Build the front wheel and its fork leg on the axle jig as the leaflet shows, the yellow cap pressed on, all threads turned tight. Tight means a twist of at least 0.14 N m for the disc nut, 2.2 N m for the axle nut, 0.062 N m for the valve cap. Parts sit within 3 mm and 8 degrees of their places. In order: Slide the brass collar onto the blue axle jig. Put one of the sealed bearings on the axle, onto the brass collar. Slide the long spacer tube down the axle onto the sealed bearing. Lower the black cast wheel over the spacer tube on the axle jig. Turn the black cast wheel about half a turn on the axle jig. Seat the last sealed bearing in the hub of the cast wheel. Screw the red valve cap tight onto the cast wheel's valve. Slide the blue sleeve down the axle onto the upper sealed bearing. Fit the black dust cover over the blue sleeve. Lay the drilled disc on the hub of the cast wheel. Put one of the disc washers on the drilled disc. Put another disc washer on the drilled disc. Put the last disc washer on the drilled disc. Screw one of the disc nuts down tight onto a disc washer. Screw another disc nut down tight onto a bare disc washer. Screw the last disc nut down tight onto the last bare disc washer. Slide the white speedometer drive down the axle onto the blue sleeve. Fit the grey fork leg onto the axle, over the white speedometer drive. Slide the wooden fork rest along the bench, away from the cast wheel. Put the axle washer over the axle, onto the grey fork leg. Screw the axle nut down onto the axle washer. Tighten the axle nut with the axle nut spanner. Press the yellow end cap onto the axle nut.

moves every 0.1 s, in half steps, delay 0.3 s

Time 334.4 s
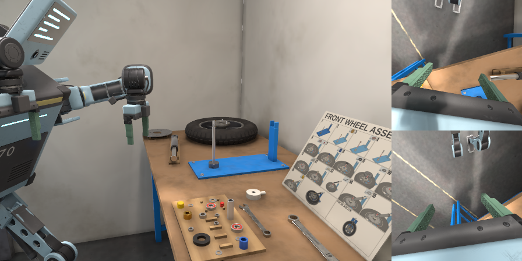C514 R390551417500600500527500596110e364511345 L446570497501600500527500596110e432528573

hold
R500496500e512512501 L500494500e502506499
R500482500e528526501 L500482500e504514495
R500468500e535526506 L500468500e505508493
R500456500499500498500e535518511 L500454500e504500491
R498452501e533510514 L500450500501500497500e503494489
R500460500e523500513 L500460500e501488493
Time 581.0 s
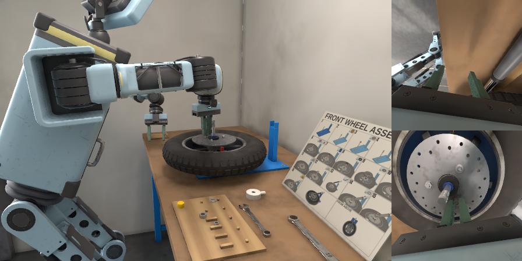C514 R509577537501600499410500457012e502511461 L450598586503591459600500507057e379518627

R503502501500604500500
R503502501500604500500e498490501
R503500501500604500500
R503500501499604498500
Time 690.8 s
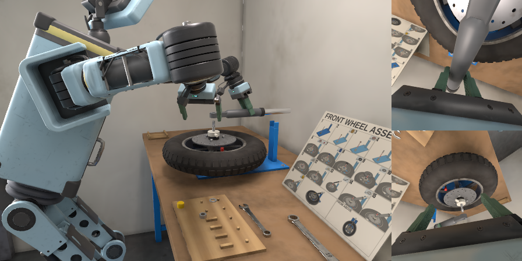C514 R504550487514586549404500528110e499499383 L555557537543590492476520595033e467516585

L497496499
hold
L497498499
L497500499501500497500
L497504499
L497506499
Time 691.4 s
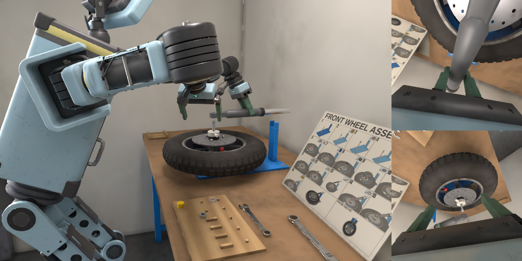C514 R504550487514586549404500528110e499499383 L555557537543590492476520595033e467516585

L498506501
L498506501
L497504499
L497500499
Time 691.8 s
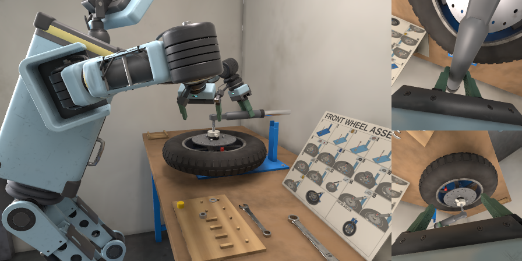C514 R504550487514586549404500528110e499499383 L555559537544589492476520595033e467517586

hold
hold
hold
hold
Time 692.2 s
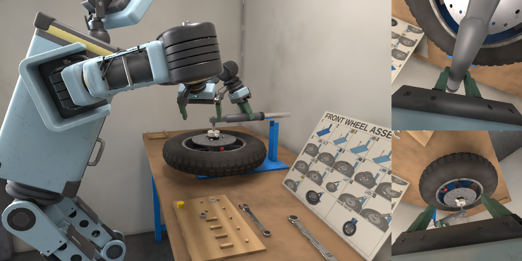C514 R504550487514586549404500528110e499499383 L555561537544589492476520595033e467518586

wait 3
L497498499
L497502499
L498508501
L498512501
L497516499
L497516499
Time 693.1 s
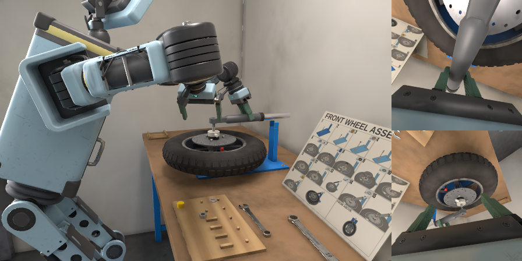C514 R504550487514586549404500528110e499499383 L555562537544589492476520595033e467519586

L497514499e499504503
L497516499e499504503
L497512499e499504503
L496506502e499504503
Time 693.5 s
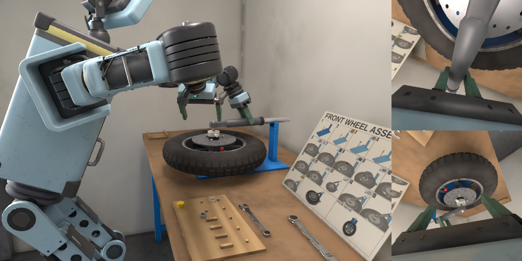C514 R504550487514586549404500528110e499498383 L555567537544590492476520595033e467521586

L496502502e502502499
Le503498496
hold
hold
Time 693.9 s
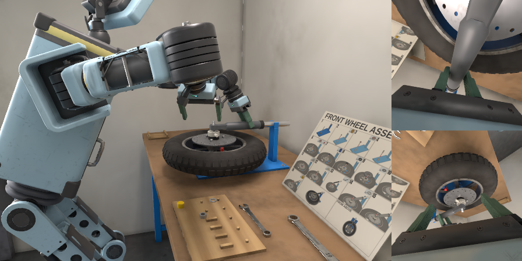C514 R504550487514586549404500528110e499499383 L555570537545589492477521595033e467523586

L498500501499500503517
hold
hold
hold
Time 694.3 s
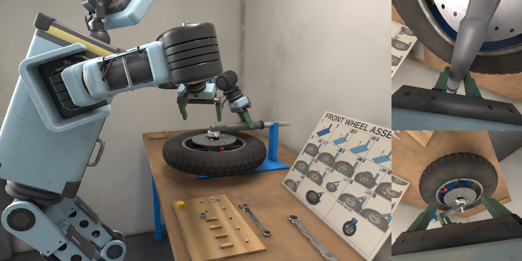C514 R504550487514586549404500528110e499499383 L555571537545589492477520595033e467523586

hold
hold
hold
hold
